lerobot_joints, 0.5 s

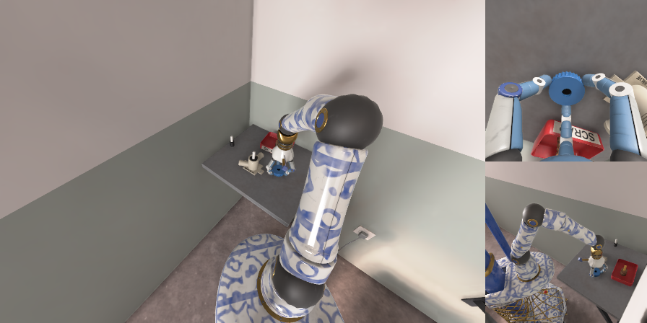R joints 32 26 18 108 -11 48 -51, 478 -135 819, 0 -1 -100, 73 68 0, 56, tips 0 -35 147, 32 18 146, -32 19 147. Torso joints 414. Base. Head -12 48. Camera 17 134 1437, 65 -14 -74, -21 -98 0
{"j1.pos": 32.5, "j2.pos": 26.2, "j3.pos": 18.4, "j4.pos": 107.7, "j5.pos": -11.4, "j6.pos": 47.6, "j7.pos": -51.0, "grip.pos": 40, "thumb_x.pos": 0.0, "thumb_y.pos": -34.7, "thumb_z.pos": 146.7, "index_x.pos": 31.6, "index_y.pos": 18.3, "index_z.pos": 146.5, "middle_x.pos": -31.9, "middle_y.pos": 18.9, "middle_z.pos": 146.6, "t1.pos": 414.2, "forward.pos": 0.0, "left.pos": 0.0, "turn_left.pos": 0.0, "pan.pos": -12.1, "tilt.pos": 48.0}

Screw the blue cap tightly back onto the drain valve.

{"j1.pos": 32.5, "j2.pos": 26.2, "j3.pos": 18.5, "j4.pos": 107.7, "j5.pos": -11.4, "j6.pos": 47.7, "j7.pos": -51.2, "grip.pos": 26, "thumb_x.pos": 0.0, "thumb_y.pos": -12.1, "thumb_z.pos": 138.2, "index_x.pos": 5.2, "index_y.pos": 2.2, "index_z.pos": 134.5, "middle_x.pos": -4.1, "middle_y.pos": 2.6, "middle_z.pos": 134.3, "t1.pos": 414.2, "forward.pos": 0.0, "left.pos": -0.1, "turn_left.pos": 0.0, "pan.pos": -12.1, "tilt.pos": 47.8}
